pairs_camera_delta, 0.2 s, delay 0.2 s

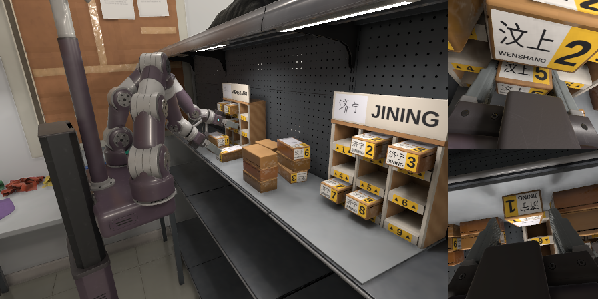R -49 -1 1175, 70 50 51, -46 -24 86, 78. L 41 -129 1327, 85 22 48, 43 26 -87, 73. Base. Camera 423, -6 -95 -31

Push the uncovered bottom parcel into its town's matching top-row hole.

R: position x=+0 y=+0 z=+0 | L: position x=+0 y=+0 z=+0 rotation rx=+0.0 ry=+0.0 rz=-0.1 grip=+18 | base forward=+0 left=+0 turn_left=+0.0
